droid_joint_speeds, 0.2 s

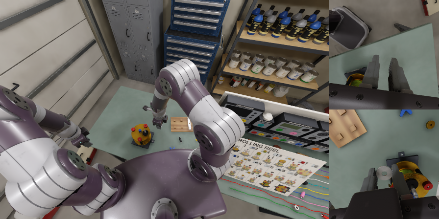R joints -24 17 43 103 -2 17 146, 352 -60 184, 2 0 -100, -87 49 -2, 31. L joints 32 6 37 114 -1 21 -91, 304 341 240, 0 1 -100, 87 50 0, 22. Torso joints 891. Base. Camera 10 -14 894, 53 -12 -84, -22 -98 0

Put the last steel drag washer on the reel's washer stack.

[-0.64, -0.08, -0.27, -0.12, -0.01, 0.47, 0.66, 0.78, 0.00, 0.00, 0.00, -0.01, 0.00, 0.00, 0.00, 0.77, 0.000, 0.000, 0.000, 0.00]
